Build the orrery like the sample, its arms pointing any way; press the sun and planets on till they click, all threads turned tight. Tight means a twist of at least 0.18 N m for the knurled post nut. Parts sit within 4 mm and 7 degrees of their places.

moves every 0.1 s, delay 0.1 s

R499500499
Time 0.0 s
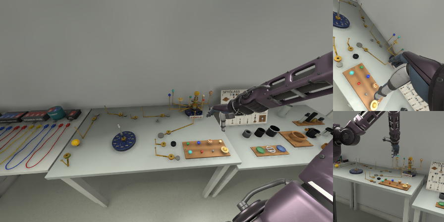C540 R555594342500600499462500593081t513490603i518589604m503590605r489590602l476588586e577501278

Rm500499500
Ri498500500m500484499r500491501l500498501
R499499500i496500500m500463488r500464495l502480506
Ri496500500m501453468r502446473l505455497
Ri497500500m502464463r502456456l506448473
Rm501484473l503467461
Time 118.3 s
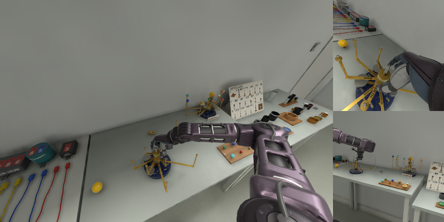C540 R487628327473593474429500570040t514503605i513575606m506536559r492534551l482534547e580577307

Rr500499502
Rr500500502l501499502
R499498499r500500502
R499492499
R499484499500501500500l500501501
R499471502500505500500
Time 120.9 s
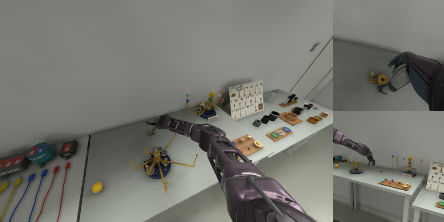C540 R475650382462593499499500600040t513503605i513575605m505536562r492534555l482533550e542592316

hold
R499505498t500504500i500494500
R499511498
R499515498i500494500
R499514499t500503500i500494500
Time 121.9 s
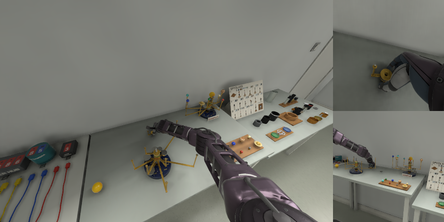C540 R475658382462593499499500600026t513511605i513562605m505536562r492534555l482533550e539595315

Rt500505500i500496500
Rt500505500i500496500
Rt500505500i500496500
Rt500505500i500496500
Rt500501500i500499500
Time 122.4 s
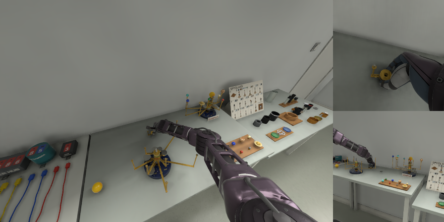C540 R475658382462593499499500600018t513516605i513558605m505536562r492534555l482533550e539595315

Rt500509498i501492498m500500499r500500499l500500499
R500495499t501517496i502483495m501500498r500500498l500500498
R500487499t502523493i503478492m501500497r500500497
R500474499501496500500t502521494l501500498
R500462497500490500500t502523493i504478492m500500497r500500498l501501498e518478509
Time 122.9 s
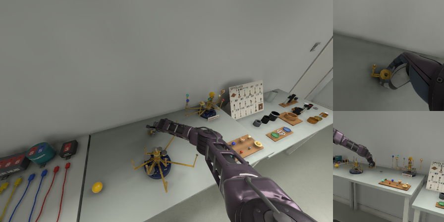C540 R475653382462593499498500600015t513519604i513557605m506536559r492534553l482533548e541593315

R501455494500484500500i503478492r500500498e523472510
R502452489500481500500m500500497r500500498l500500498e525471508
R503455483500480500500e527474504
R503458477500480500500m500500497r500500498l500500498
R504463471500480500500
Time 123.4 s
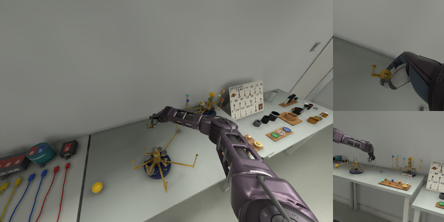C540 R476634377464593490472500596015t513519604i512557605m506536556r492533550l482533546e551583318

R506467465499479500500
R507471459499479500500m500501499r500501498l500501499
R508476454499479500500
R509479450500480500500
R510482447500480500500
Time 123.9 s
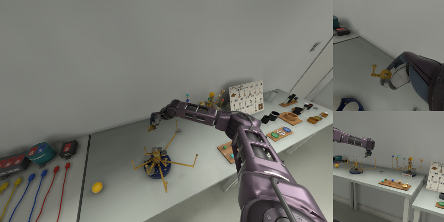C540 R480618356470593478439500579015t513519604i512557605m506537553r492534548l482535544e567574315

R510483445499479500500m500501499r499501499l500501499
R510484444499479500500e525489488
R509484446499480500500
R509486449500481500500
R506494461499486500500
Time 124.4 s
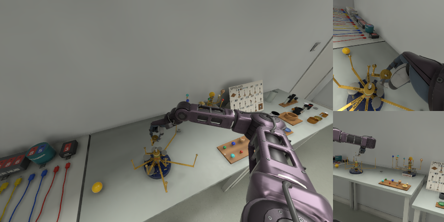C540 R486611331479593469416499555016t513519604i512557605m506538552r491535547l482536543e578570310

R503506479499492500500
R500511493
R499508499
hold
hold
